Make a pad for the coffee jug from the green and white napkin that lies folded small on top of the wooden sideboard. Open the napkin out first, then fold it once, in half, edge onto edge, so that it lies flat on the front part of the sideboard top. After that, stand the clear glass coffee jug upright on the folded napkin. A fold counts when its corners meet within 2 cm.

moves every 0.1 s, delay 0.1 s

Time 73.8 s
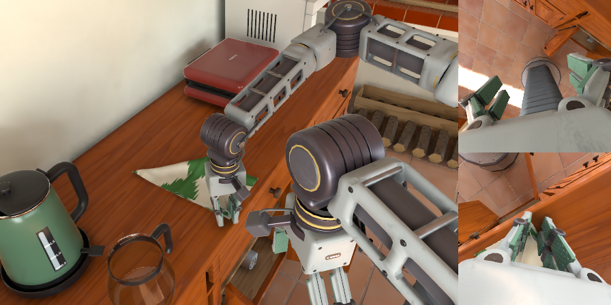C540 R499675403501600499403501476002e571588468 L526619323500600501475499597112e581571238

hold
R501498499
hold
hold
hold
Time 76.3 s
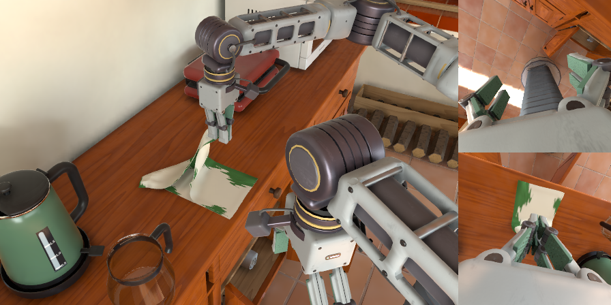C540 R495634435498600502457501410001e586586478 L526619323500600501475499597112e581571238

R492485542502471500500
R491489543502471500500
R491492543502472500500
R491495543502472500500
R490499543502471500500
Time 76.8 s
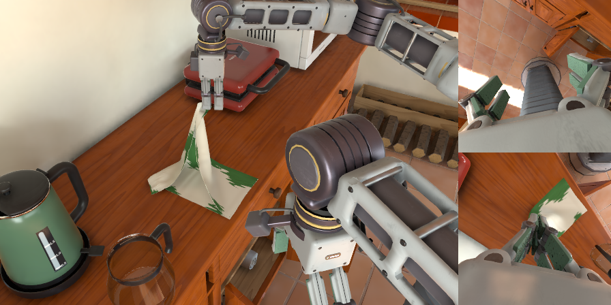C540 R490629458497600504508504400001e589587479 L526619323500600501475499597112e581571238

R490503543502471500500
R490506542503472501500
R490509541503472501500
R490512539503471500500e492496495
R489515537503471500500
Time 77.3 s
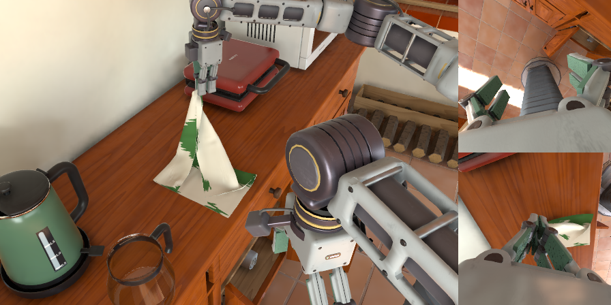C540 R484634481496600505557507418001e588587479 L526619323500600501475499597112e581571238

R489518536503471500500
R491523534503470499500
R491525532503470500500
R491528528503470500500
R491530524503470500500
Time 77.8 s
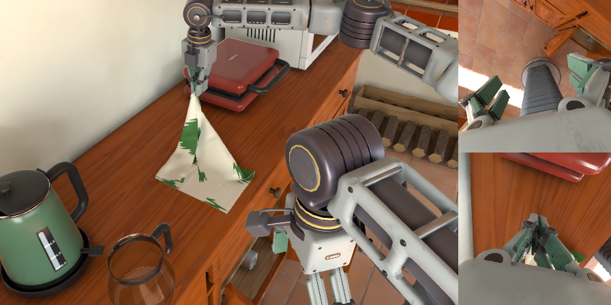C540 R478647500494600507591508460001e582588476 L526619323500600501475499597112e581571238

R492534520503473500500
R494538517503479500500
R496538513502487500500
R498535507
R500528503
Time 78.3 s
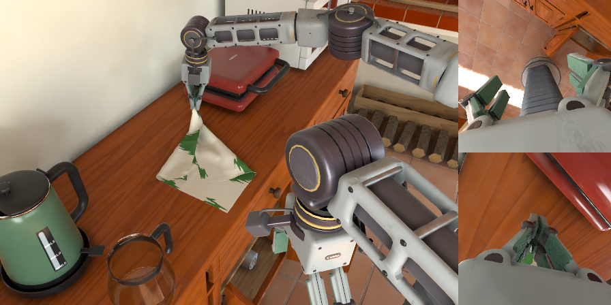C540 R475668509493599507599508490001e573593470 L526619323500600501475499597112e581571238

R502519501
R502509499
hold
R502498498
hold
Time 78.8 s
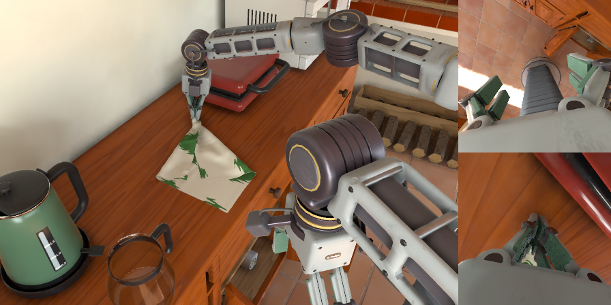C540 R475674509492599508599508490001e572595469 L526619323500600501475499597112e581571238

R502498498500499500500
hold
hold
R503497503
R504496507
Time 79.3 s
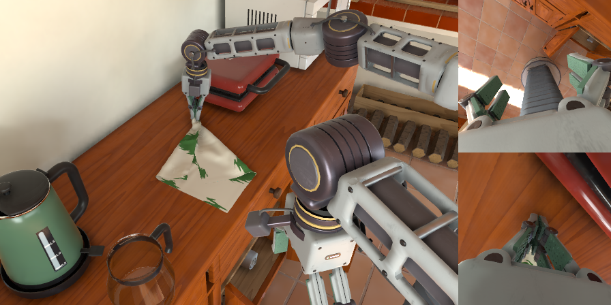C540 R475674510493599508599508491001e572595469 L526619323500600501475499597112e581571238

R504496508
R503496507500500500523
R502496504
R502495500501500500525
R503495499
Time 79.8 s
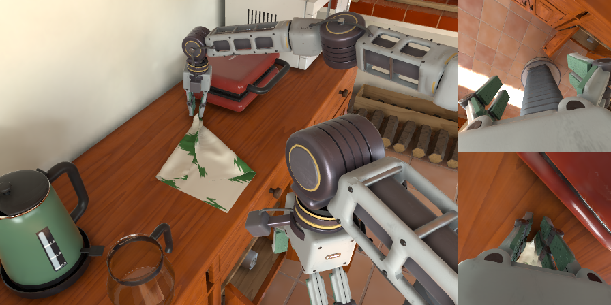C540 R475673513493599508599508491030e571596468 L526619323500600501475499597112e581571238

R503493499
R502485499
R502476497e498491499
R504475490
R505478483
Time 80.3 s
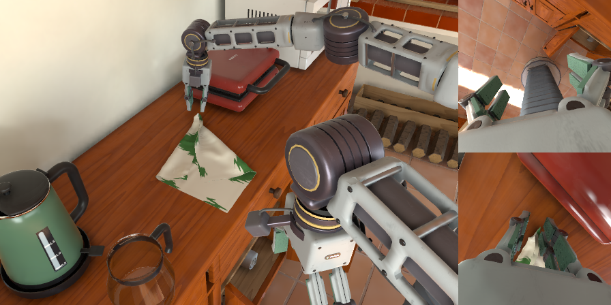C540 R475665512493599508599508491029e574591470 L526619323500600501475499597112e581571238

R507481473499498500500
R508481465498497499500
R509487454498496498500
R510494446499495498500
R511497441499495498500
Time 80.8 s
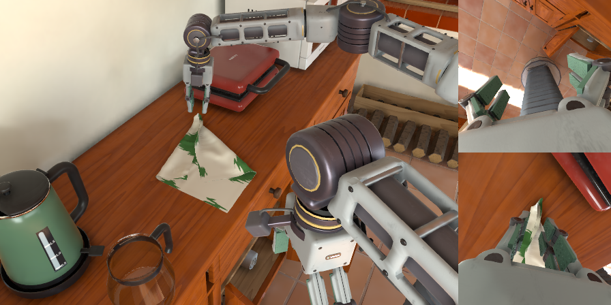C540 R478658491494600506600507497029e583590476 L526619323500600501475499597112e581571238

R512497441498495498503
R511497441498495498500
R511498441498495498500
R511498440498495498500e492496494
R511500441498495497500e490494493
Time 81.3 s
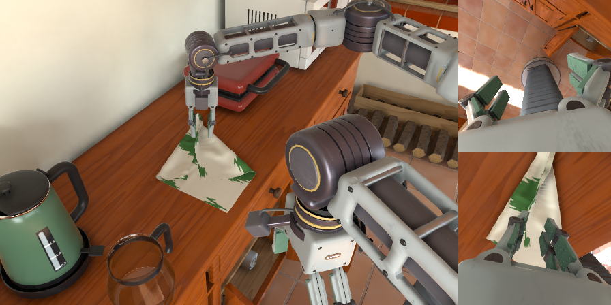C540 R483658460496600504600504506032e585590478 L526619323500600501475499597112e581571238

R510504443498495498500e488495492
R510510448498495498500
R509512456498496498500
R508511463498497498500
R506508472499497499500
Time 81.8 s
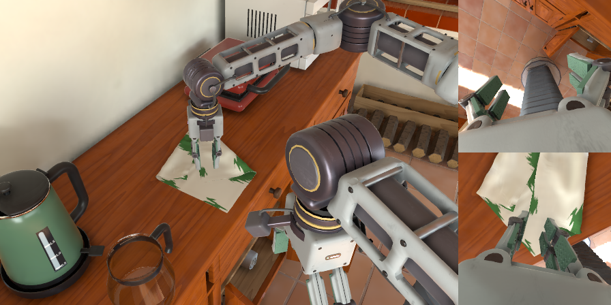C540 R487663434499600501599500514032e579588474 L526619323500600501475499597112e581571238

R504505480499498500500
R503502489
hold
hold
hold
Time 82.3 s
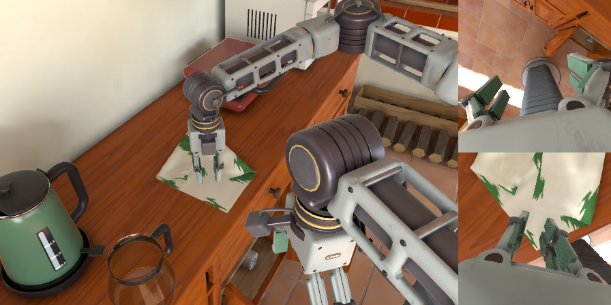C540 R488665429500600500599500516032e578589473 L526619323500600501475499597112e581571238

hold
R502510507500499500491
R503521513500499500490
R503522512
R502515505
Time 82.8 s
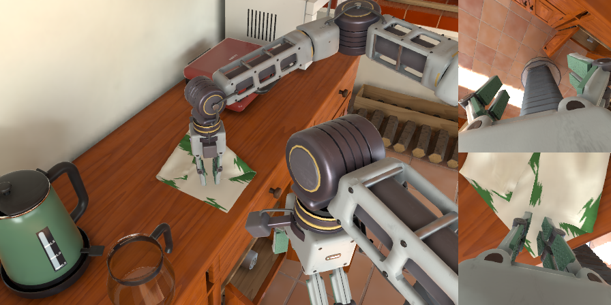C540 R488672433500600500599500516022e578590474 L526619323500600501475499597112e581571238

R502507501
R502501499
hold
hold
hold
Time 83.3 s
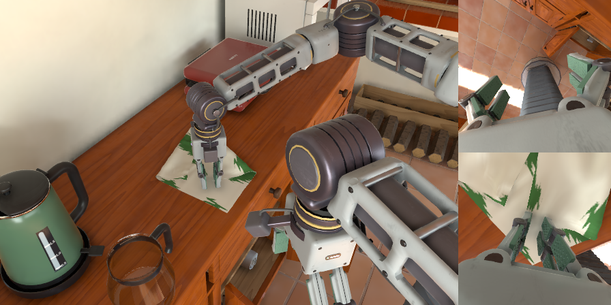C540 R488674433500600500599500516022e578591474 L526619323500600501475499597112e581571238

hold
R501499500
hold
R501499499
R501499499
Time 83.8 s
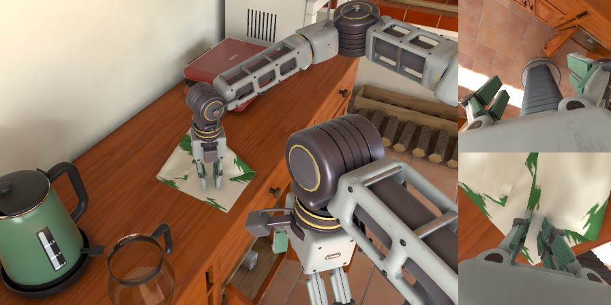C540 R488675434500600500599500516022e578591474 L526619323500600501475499597112e581571238

hold
R502499499
R502499499
hold
R501499500
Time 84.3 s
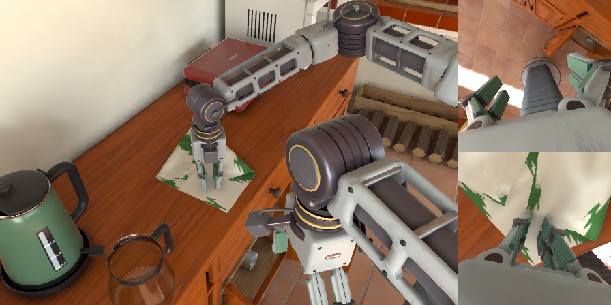C540 R488675433500600500599500516022e578591474 L526619323500600501475499597112e581571238

R501500500
hold
R501498499
hold
hold
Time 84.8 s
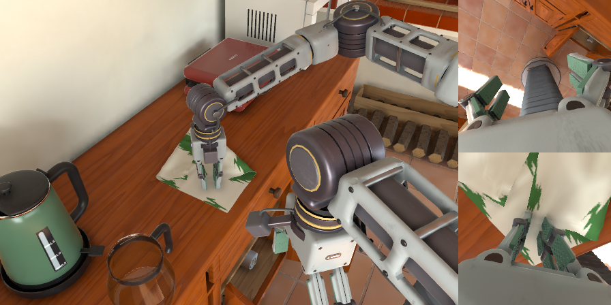C540 R488675433500600500599500516022e578591473 L526619323500600501475499597112e581571238

R502498500
hold
hold
R501499499500499500500
R501499499500499500490
